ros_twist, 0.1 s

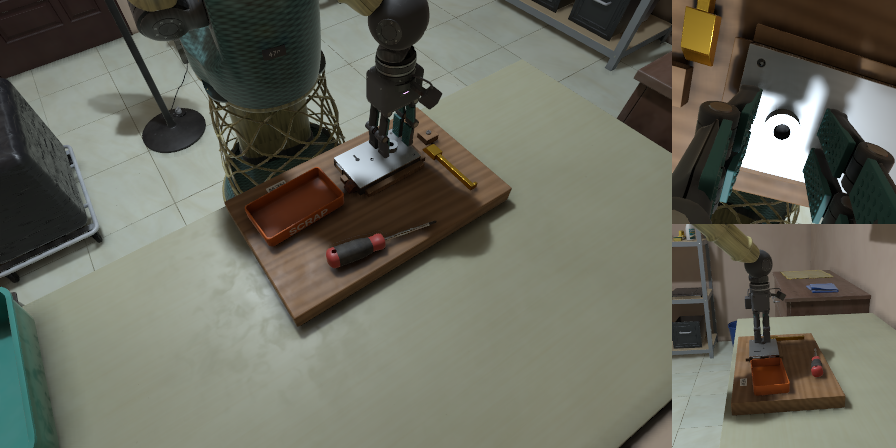R 637 103 88, 1 0 -100, 17 -99 0, 42. Base. Camera 1142 -181 640, -54 17 -82, 38 92 -6

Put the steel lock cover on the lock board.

twist: {linear: {x: 0.006, y: -0.003, z: -0.032}, angular: {x: 0.00, y: 0.00, z: 0.00}}
gripper: {position: 0.042}
cmd_vel: {linear: {x: 0.000, y: 0.000}, angular: {z: 0.00}}
